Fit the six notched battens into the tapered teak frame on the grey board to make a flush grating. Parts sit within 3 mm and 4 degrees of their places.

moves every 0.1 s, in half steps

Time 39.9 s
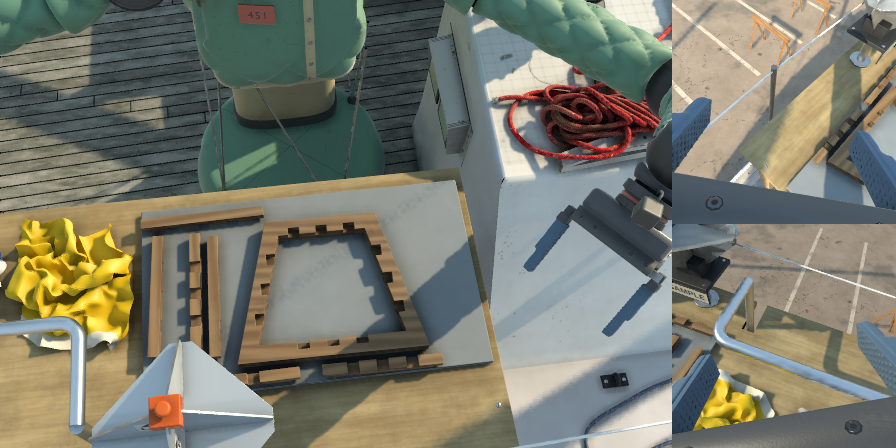C565 R379719345530556422420469448110e293773448 L576718326445558440434513574110e656767441

R501498504 L502498502500500500460
L489500508500498500460
L467502515502494500460
R500496502 L440510524504488501500
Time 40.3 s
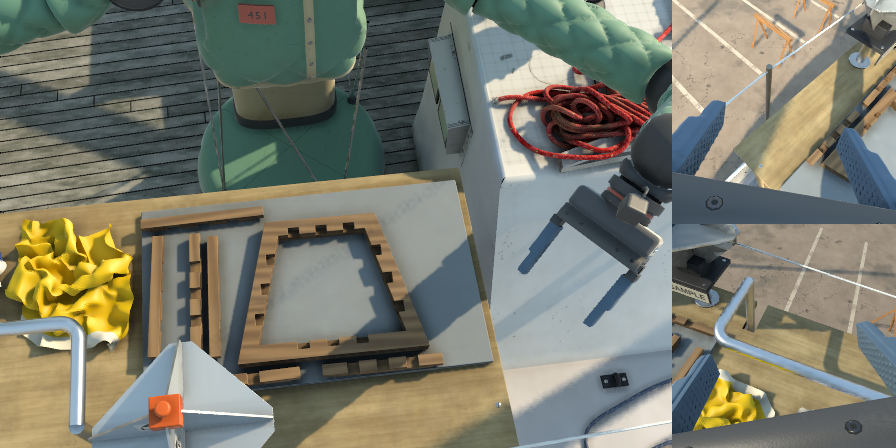C565 R379719345530556422420469448110e293773448 L571719328447559439431512571079e655767441

L417520530506482501460
L404528534506480501460
L404528536506480501471
L404532536506480501500
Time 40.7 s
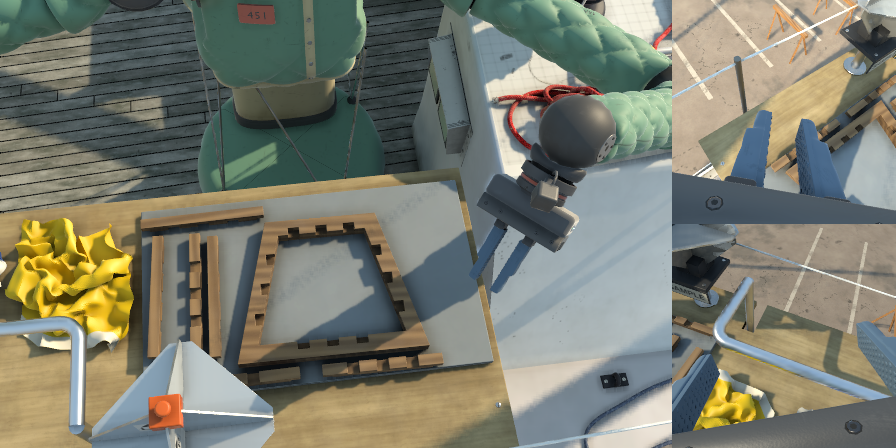C565 R379719345530556422420469448110e292772448 L550726335457562434421509561021e652767436

L404536536506480501500
L404538536506480501500
L403540538506480501500
L401544540506480501500
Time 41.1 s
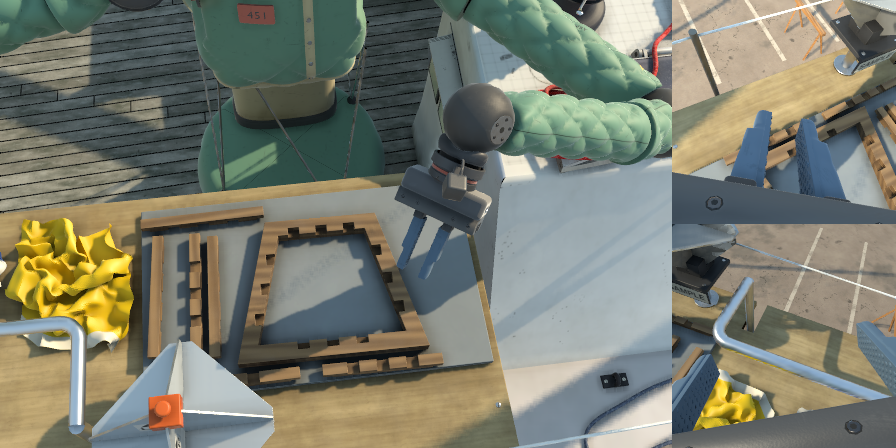C565 R379719345529556422420469448110e292772448 L528735342467565431412506548021e644767424

L403544538506480501500
L404546536508480501500
L404548536508480501500
L406548537506480501500
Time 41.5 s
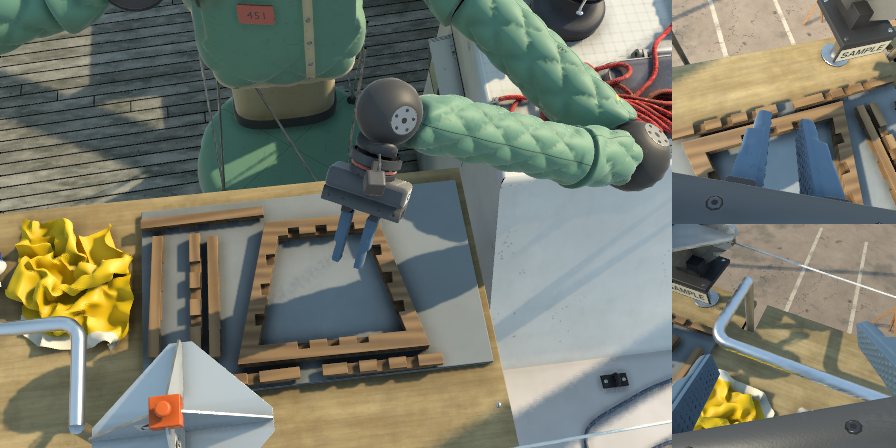C565 R379719345530556422420469448110e293772448 L507746350477568430406504534021e630769409

L401550540506480501500
L401550540506480501500e407496430
L401552540506480501500e424446438
L403554540506480501500e435398446
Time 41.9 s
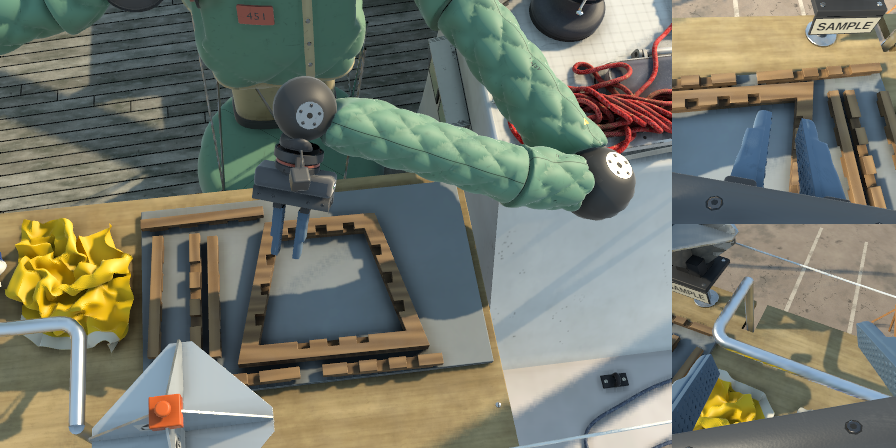C565 R379719345529556423420469448110e292772448 L487756357487570430402502521021e611764394

L405554541508480501500e425386449
L405554541508480501500e404394450
L403556538508480501500e396402452
L401558538508480503500e379408458
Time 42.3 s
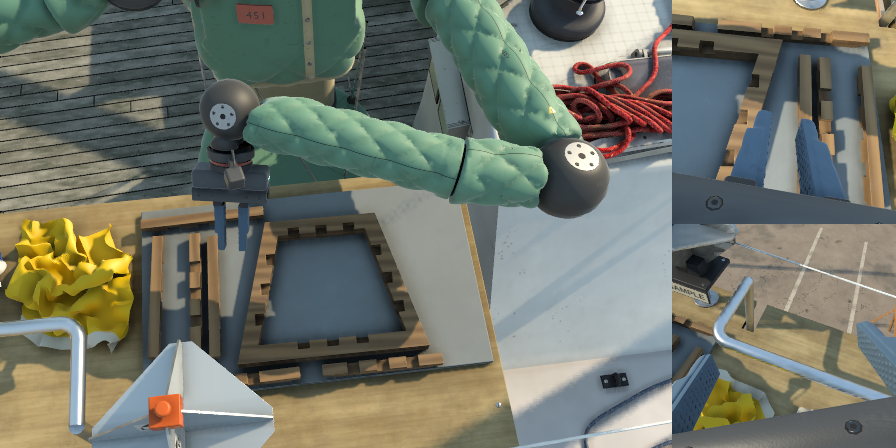C565 R379719345529556422420469448110e292772448 L463771366498574433400501504021e591739383

L403552538506480503500e372418465
L416548536506482501500e379442472
L435540529506486501500e406470480
L463528519e443488490
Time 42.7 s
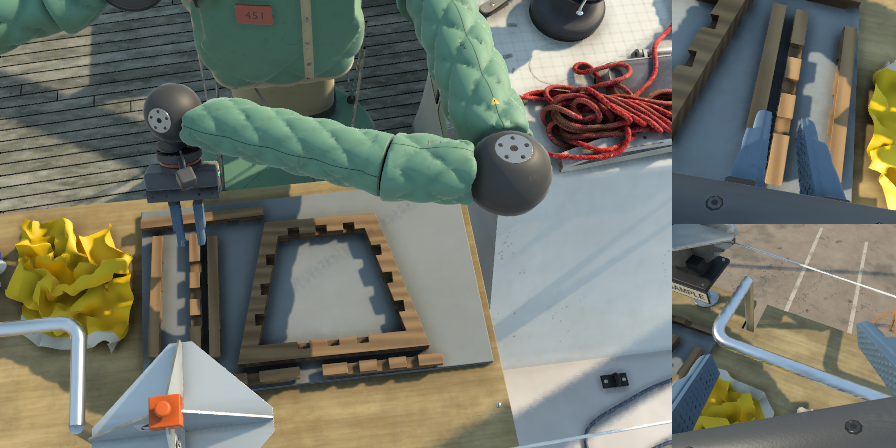C565 R378719345530556423420470448110e292771448 L446781372506576436400500491021e566725377

Le478496497
hold
L502496502
L500498502500500500500
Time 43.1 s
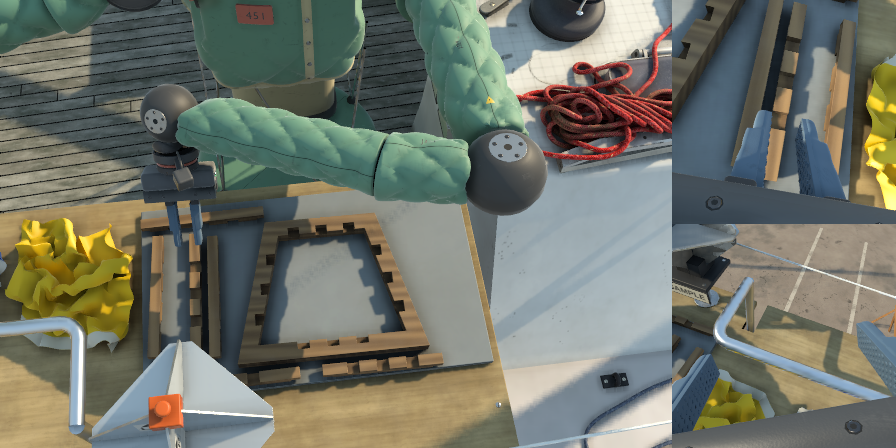C565 R379719345529556422420469448110e292771448 L446782373505577436400500492021e564724377

hold
L502504502
L501530504
L501554506
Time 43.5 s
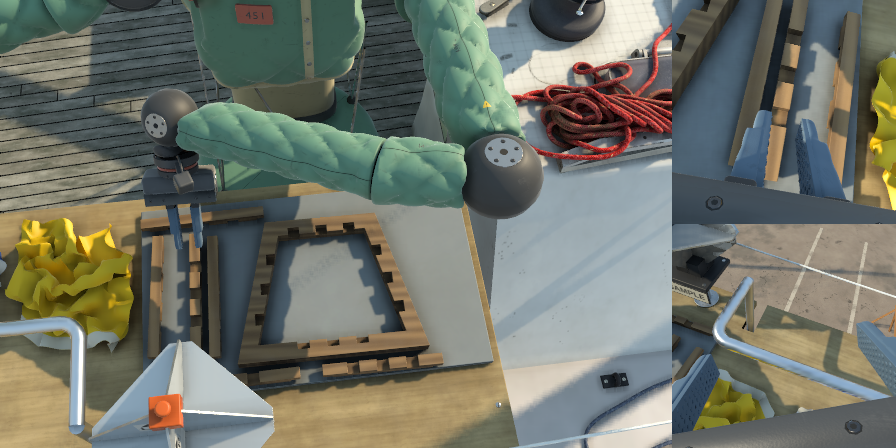C565 R379719345530556422420469448110e292771448 L446785373506577436400500491021e563726376

L501550504
L502534502
L502516502
hold
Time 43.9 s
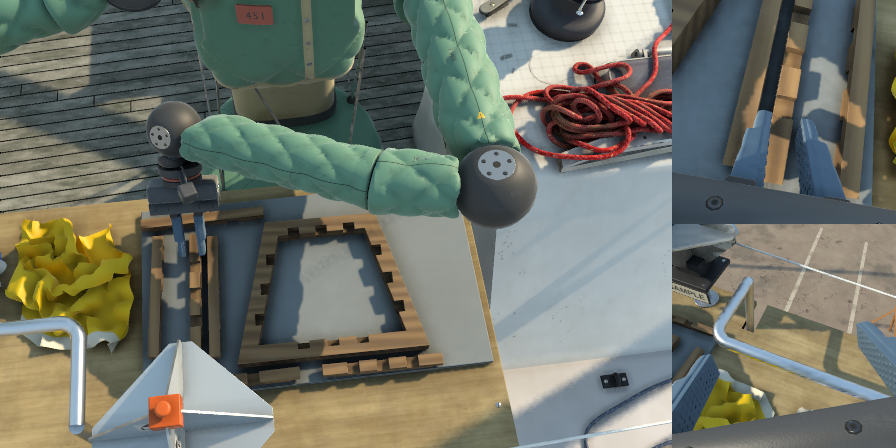C565 R379719345530556422420469448110e292771448 L446794373506577436400500491021e562732375

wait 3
L502496502
L504494503
hold
hold
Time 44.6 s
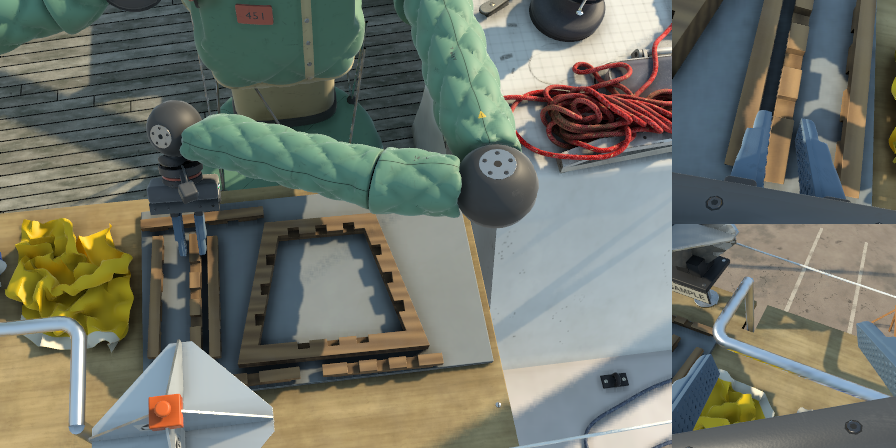C565 R379719345530556422420469448110e292771448 L446793373506577436400500491021e562731375

hold
L500506502
L500516502502498500500e494510497
L500520502
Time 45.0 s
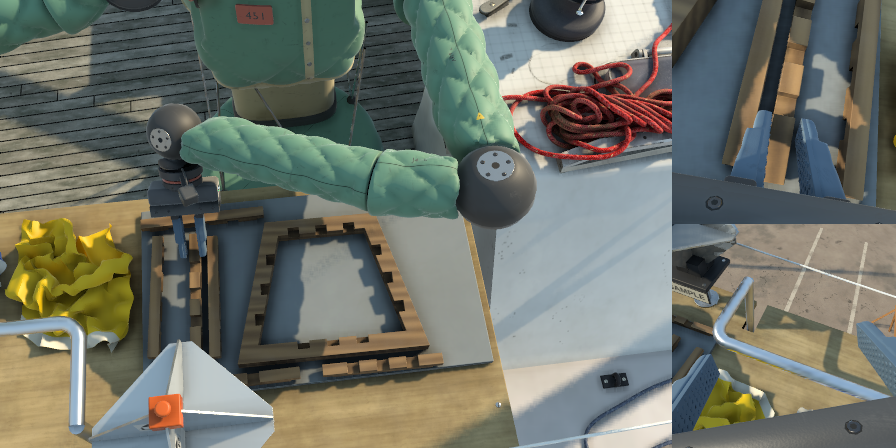C565 R379719345530556422420469448110e292772448 L446796373506577437400500491021e562732375

L502516502
L502510502
hold
hold
hold
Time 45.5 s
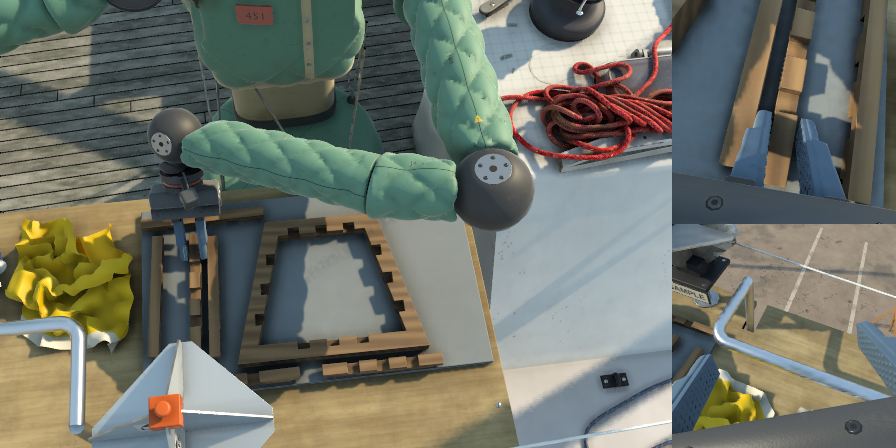C565 R379719345530556422420469448110e292771448 L446798373506577437400500491021e561734375

L502496502500500502479
hold
hold
hold
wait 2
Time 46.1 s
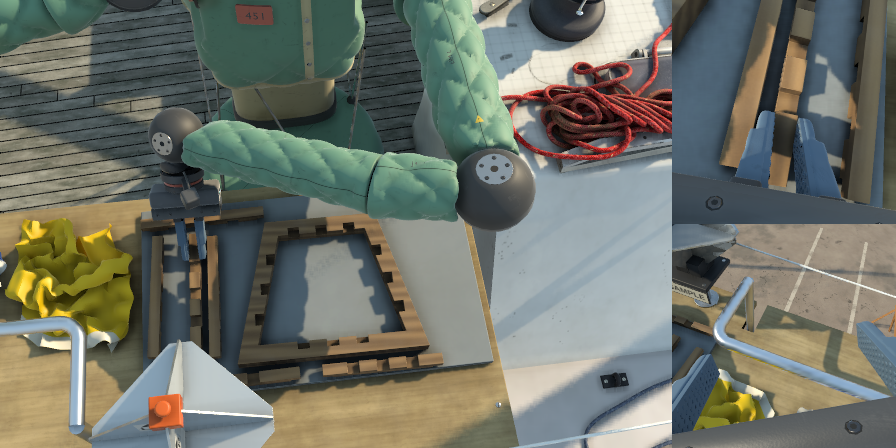C565 R379719345530556422420469448110e292771448 L446798373506577437400499491017e562734375

L502486502
L504472503498502500500
L512452500498506500500
L525438498500514500500
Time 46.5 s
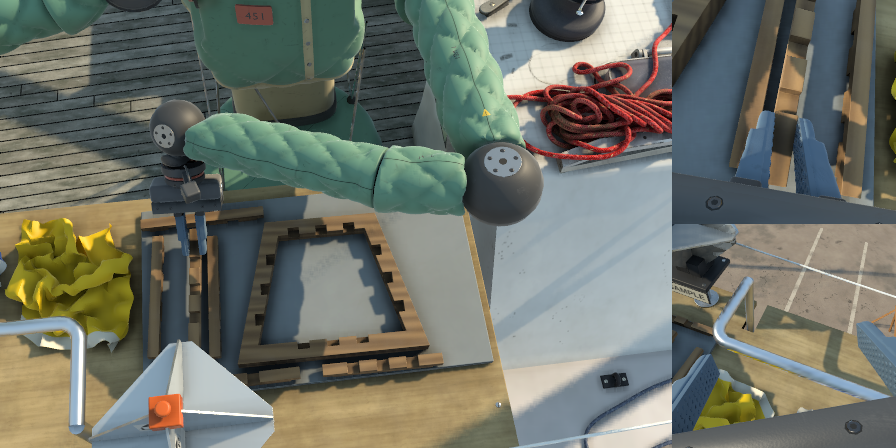C565 R379719345530556422420470448110e292771448 L447791373504577436400500494017e564731376

L552448491500532500500e599464529
L579466485500548500500e644460549
L589480483500554500500e665482563
L587490486500554500500e662508570
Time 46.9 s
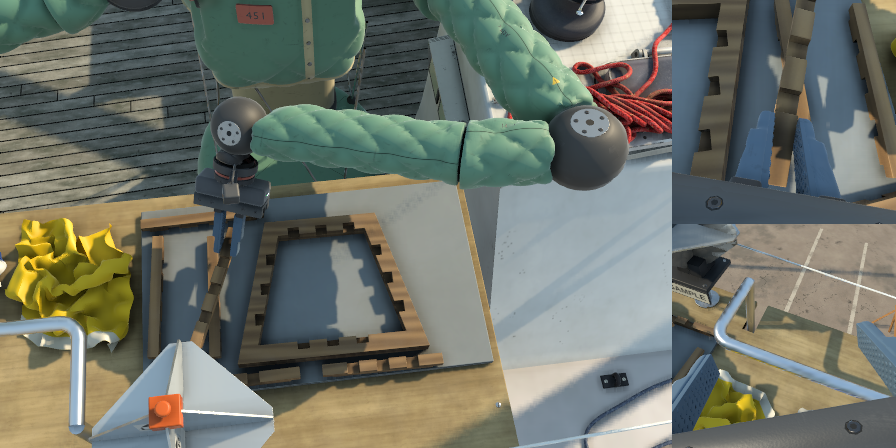C565 R379719345530556422420469448110e292771448 L463785370482577439404500529017e592723386

L589494487500556500500e662520582
L589496487500556500500e652524593
L591498487500556500500e643522602
L593498489500554500500e622520603
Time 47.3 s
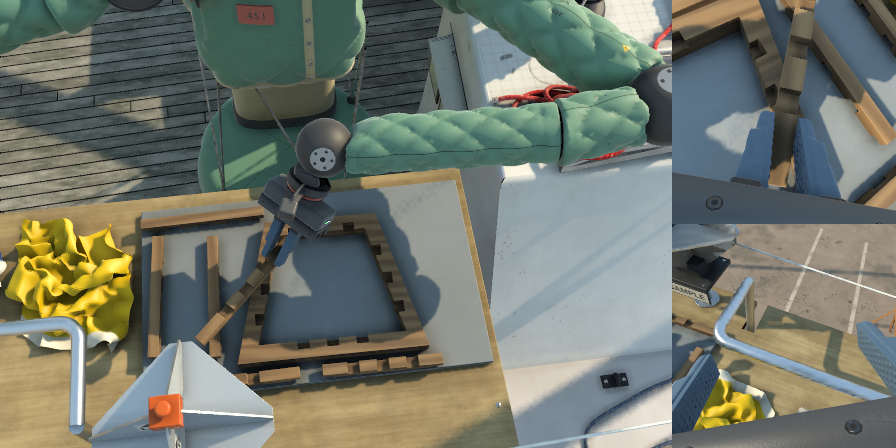C565 R379719345530556422420469448110e292772449 L483785366459577452424500565017e626727406

L591496489500554500500e607512600
L584500490500552500500e586514589
L580504491500548500500e564522574
L578506491500546500500e555530565
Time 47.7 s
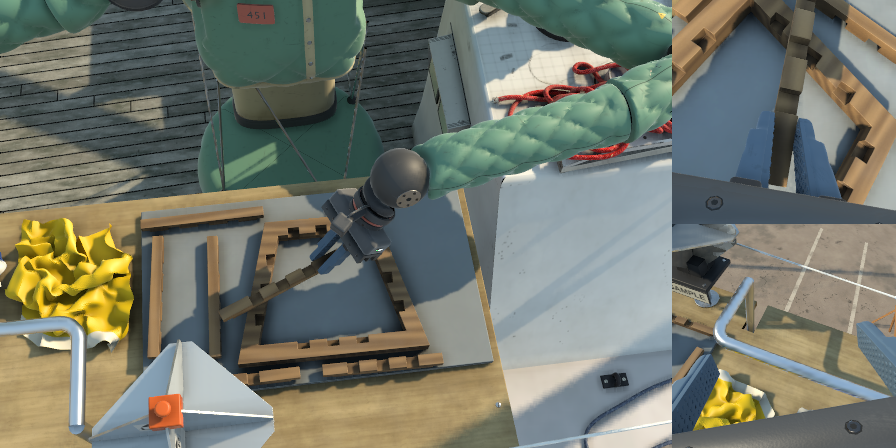C565 R379719345530556422420469448110e292772449 L501785364444577471454500589017e646730427

L576510493500546500500e547552553
L576516493498546500500
L576522495500544500500
L557518498500534500500
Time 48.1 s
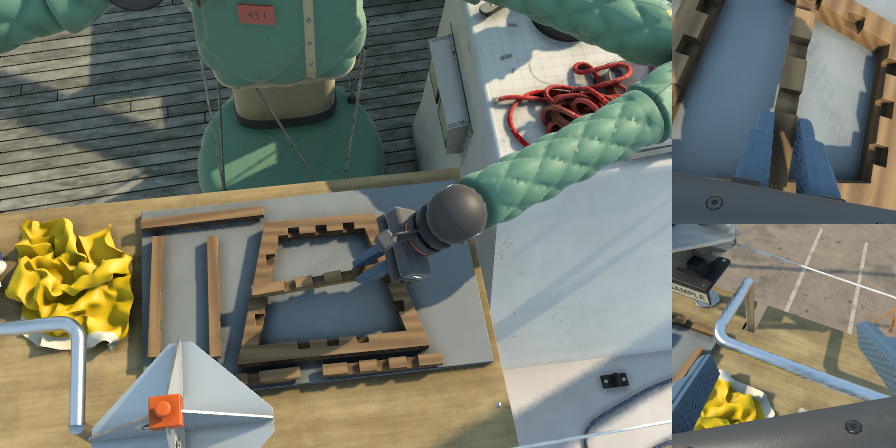C565 R379719345530556422420469448110e292772449 L517789362437577490484499599017e655740438

L530508500500518500500
hold
hold
hold
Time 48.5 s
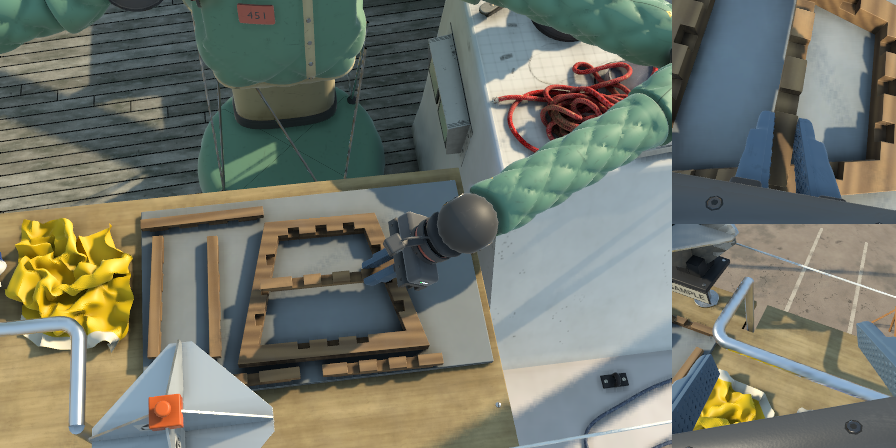C565 R379719345530556422420470448110e292772449 L519790362437577493489499599017e656742440

hold
hold
L502500502
hold
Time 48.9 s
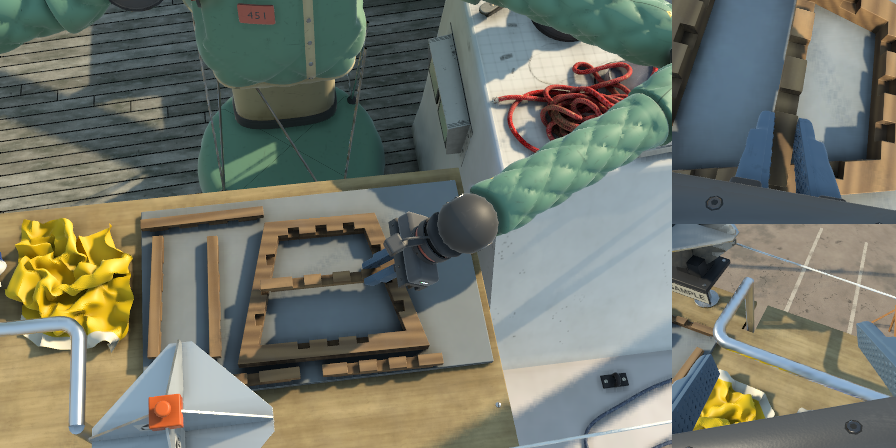C565 R379719345530556422420469448110e292772449 L519791362437577493489499599017e656742440

hold
hold
L502506500498502502500
L500514500
L500516502
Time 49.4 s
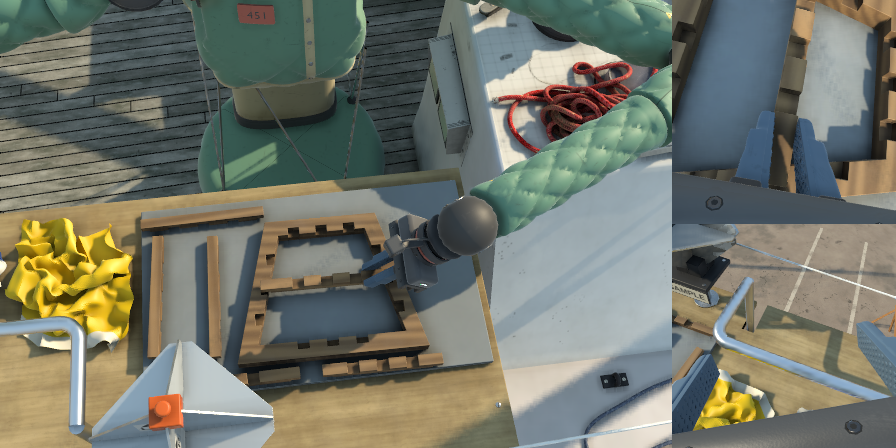C565 R379719345530556422420469448110e292772449 L519792362436577493490500599017e656744440

L502514502
L502512502
L502512502
L502510502
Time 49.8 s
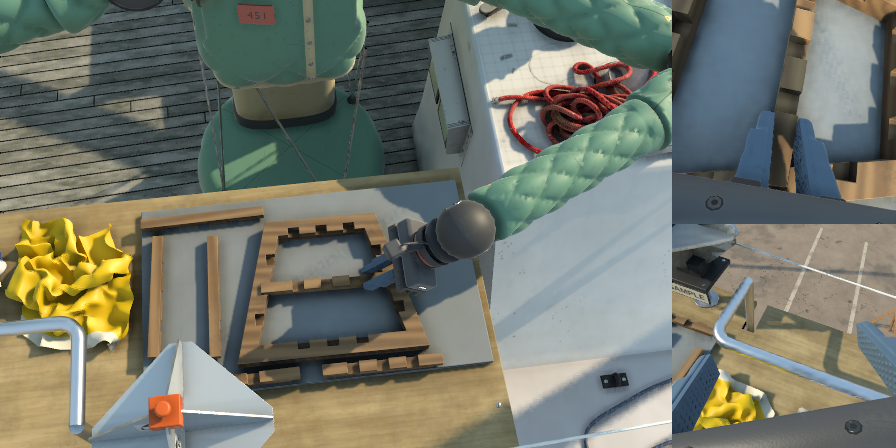C565 R379719345530556422420469448110e292772449 L519795362436577493490500599017e656745440

L502508502
L502504502
hold
hold
L502502502500500500510
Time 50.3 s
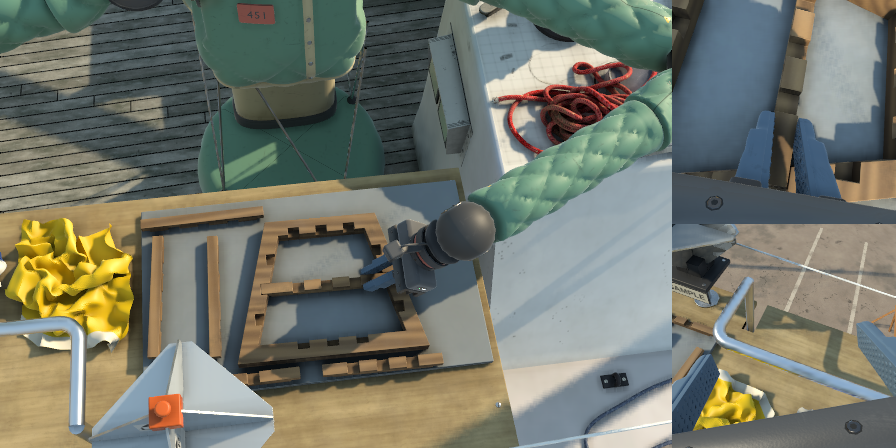C565 R379719345530556422420469448110e292772449 L519797362436577493490500599017e656746440

L502502502500500498505
L502500502
L500496502500500500500
L500484502e499490496
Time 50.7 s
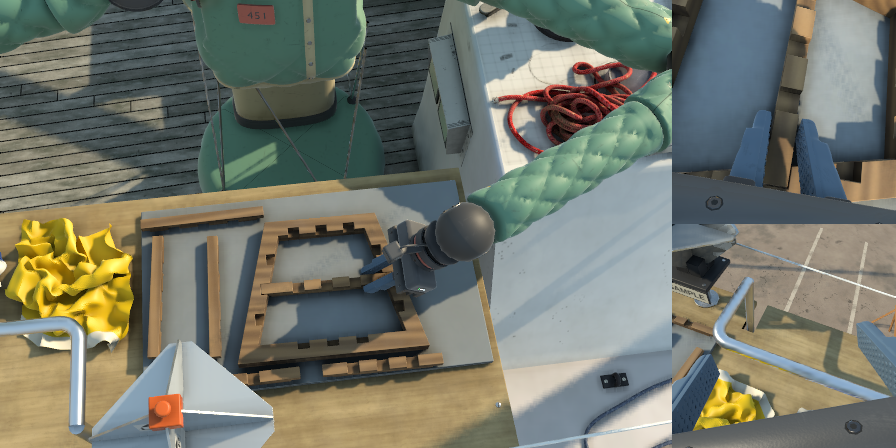C565 R379719345530556423420469448110e292772449 L519797362437577493490500599022e656746440

L500474502
L491456493
L479442481
L456442457
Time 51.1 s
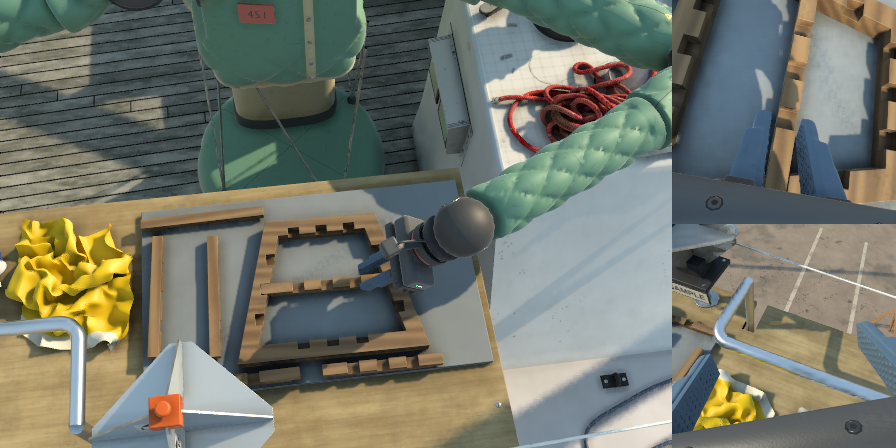C565 R379719345530556422420469448110e292772449 L516788360437577494490500599022e654741437

L437454436500498502500e443482419
L426472427e434486412
L428486427500498502500e433492418
L428492429e429498419
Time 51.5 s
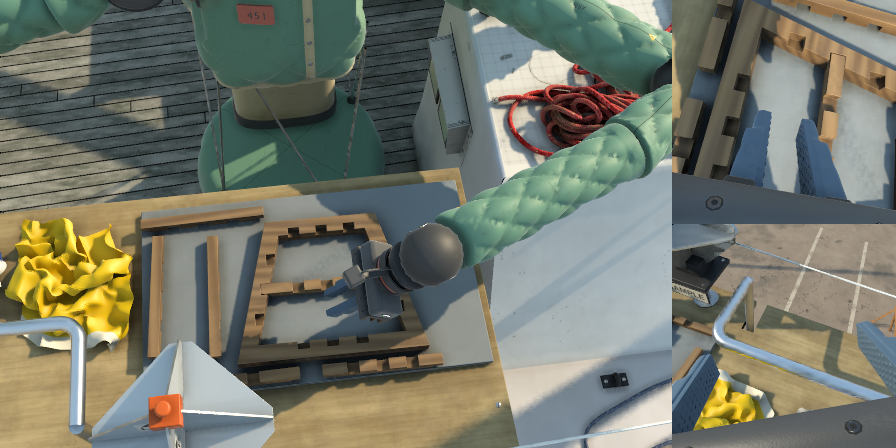C565 R379719345530556423420470448110e292772449 L503782347436577493489500599022e641738420

L426494428497498504500e423500420
L426498428
L428502429
L435508434500498502500
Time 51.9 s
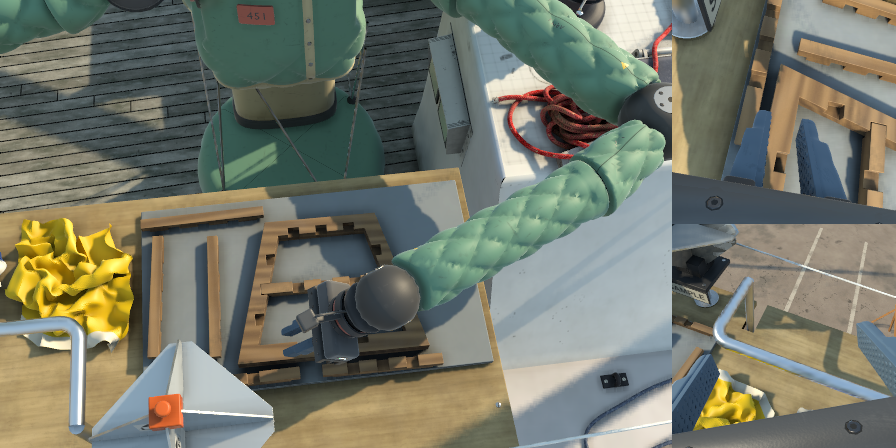C565 R379719345529556422420469448110e292772449 L485782329435576493488500599022e625737404

L449514448
L472510472
hold
hold
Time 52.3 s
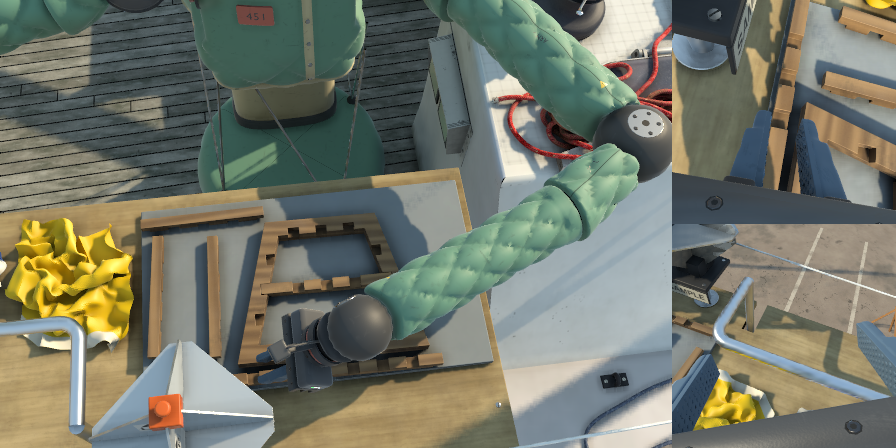C565 R379719345530556423420470448110e292771449 L478785321435575492488499599022e618739398

hold
hold
hold
L502508500474500498500
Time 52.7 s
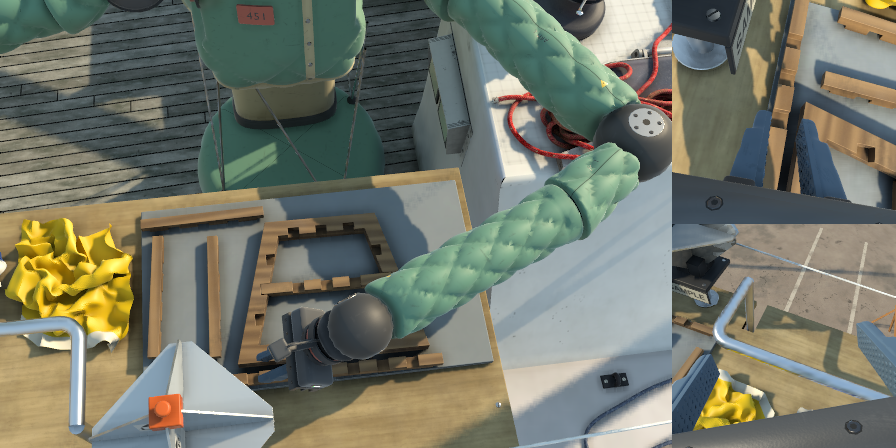C565 R379719345530556422420469448110e292772449 L478784321434575492488500599022e618739398

L502520498450500495500
L504522501442500494500
L502520502446500494500e511482510
L502522502466500495500e504496503
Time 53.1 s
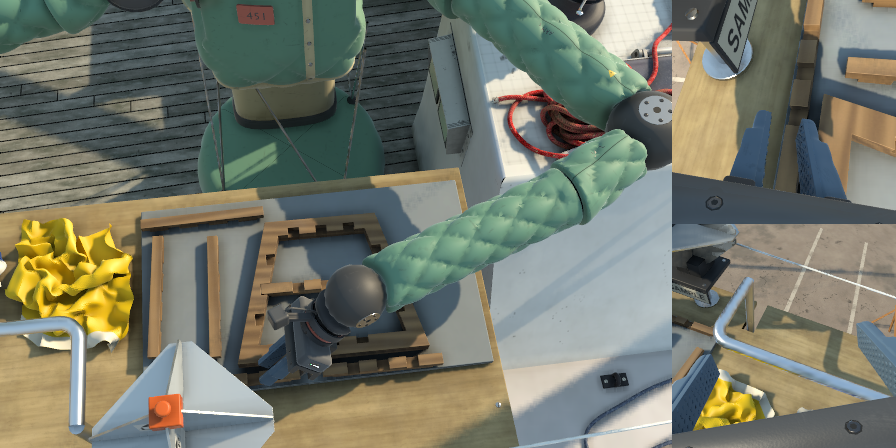C565 R379719345530556422420469448110e292772449 L478789321437569464489538592022e622735402

L500524502488500498500e497510495
L500520502
L502510502
L502504502
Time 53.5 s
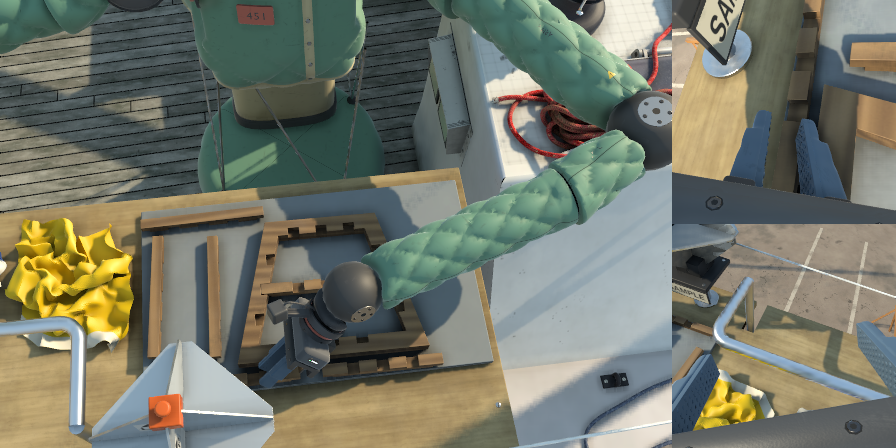C565 R379719345530556423420470448110e292772449 L478794321438568460489542590022e622736402

L502500500
L503500496
L503500494
L503500492
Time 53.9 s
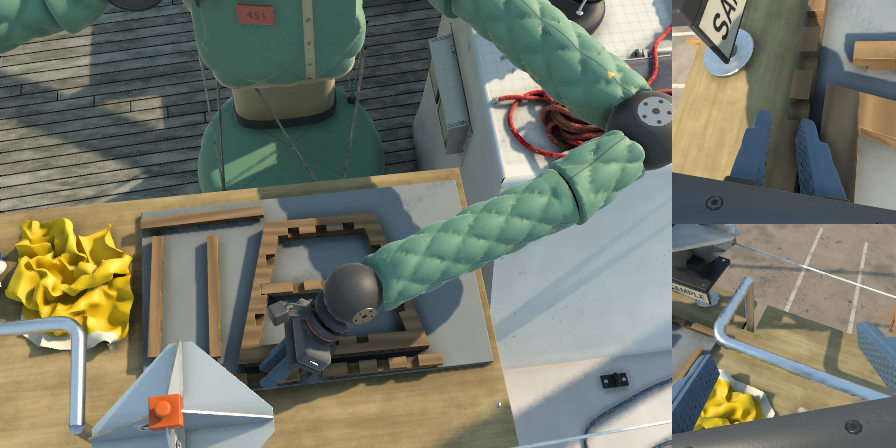C565 R379719345530556422420469448110e292772449 L478794320438568460489542590022e622737401

L503498492
L501490496
L500484498504500501500
L502482502524500503500
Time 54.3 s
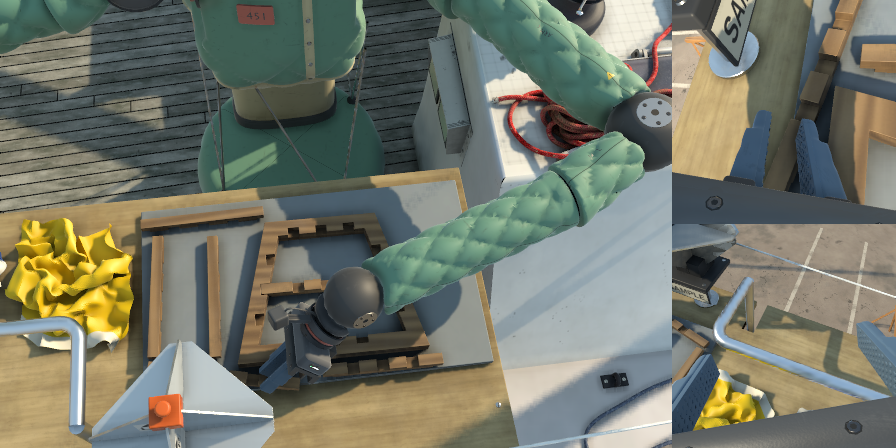C565 R379719345530556422420469448110e292772449 L478793318438568461489541590022e621736401

L501486506544500504500
L501488508556500506500
L501490510553500508500
L501492508534500505500
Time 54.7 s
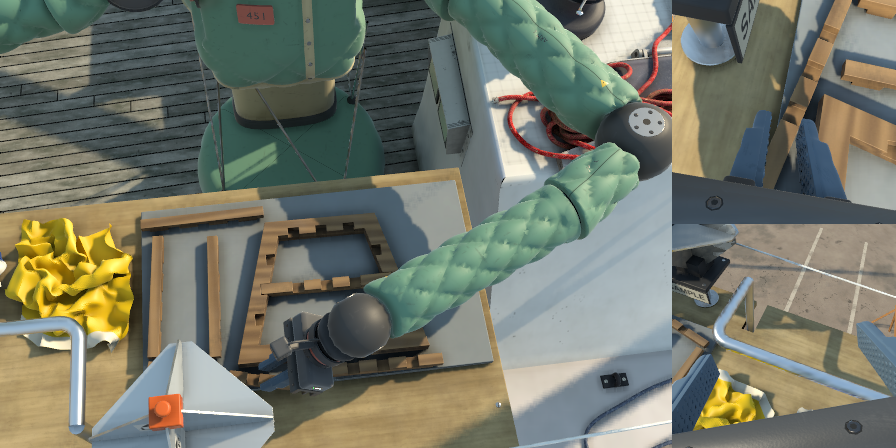C565 R379719345530556422420469448110e292772449 L478791320435575488487505599022e618740398

hold
hold
hold
L500474502500526500500
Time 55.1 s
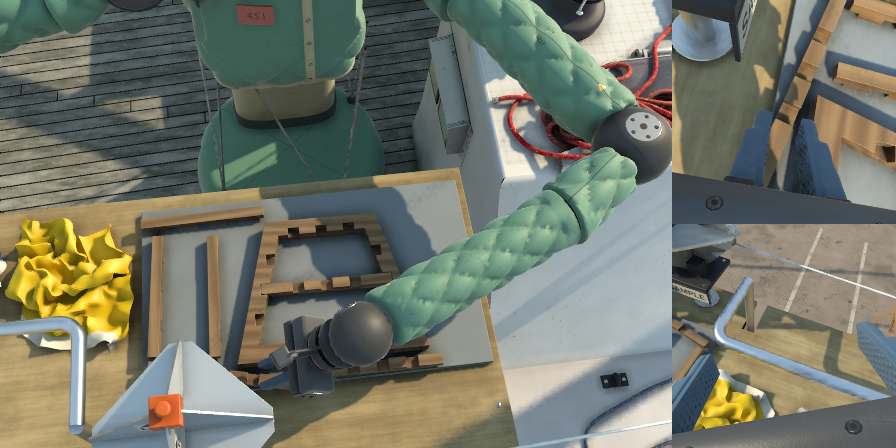C565 R379719345530556422420469448110e292772449 L478790320434575491487500599022e617741398

L498456502500548500500
L500466502500538502500
hold
hold
